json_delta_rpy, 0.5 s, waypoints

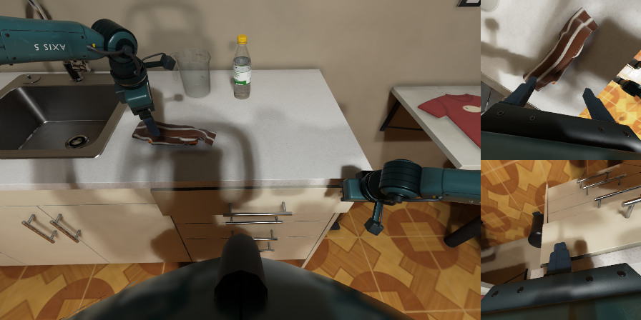R 447 -293 876, 41 0 -91, 2 100 1, 0. L 593 233 1032, 20 0 -98, -92 -33 -19, 91. Base. Head 0 48. Camera 108 0 1402, 67 0 -74, 0 -100 0

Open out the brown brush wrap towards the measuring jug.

{"right": {"position": {"x": -27.8, "y": 9.4, "z": 54.2}, "rotation": {"roll": 4.7, "pitch": 6.4, "yaw": -14.8}, "grip": 0.08}, "left": {"position": {"x": 0.2, "y": 0.0, "z": 0.3}}, "base": {"forward": -0.1, "left": 0.0, "turn_left": 0.0}, "head": {"pan": 0.0, "tilt": -0.1}}
